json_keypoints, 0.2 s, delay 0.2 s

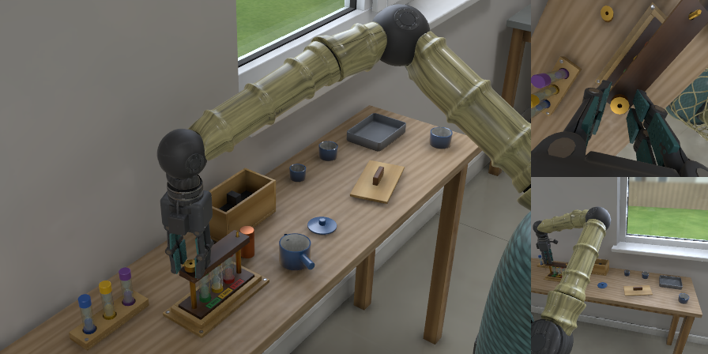R 721 117 138, 0 0 -100, -97 -26 0, 35. Camera 11 980 1001, 45 -72 -52, -85 -53 -1
{"arm": {"points": [721.0, 117.1, 257.9, 748.2, 124.2, 138.0, 694.8, 110.1, 137.8]}}

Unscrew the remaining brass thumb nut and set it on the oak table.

{"arm": {"points": [721.0, 117.0, 257.6, 748.7, 120.6, 137.7, 693.9, 113.4, 137.5]}}
